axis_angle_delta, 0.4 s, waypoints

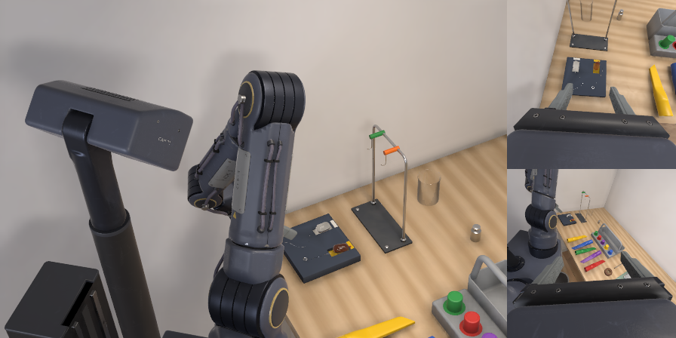R 304 -79 468, 3 85 -52, 93 16 31, 110. L 23 526 148, 51 43 -75, 64 -76 0, 70. Camera 424 -667 1381, -27 71 -65, 96 28 -9

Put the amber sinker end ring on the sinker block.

done
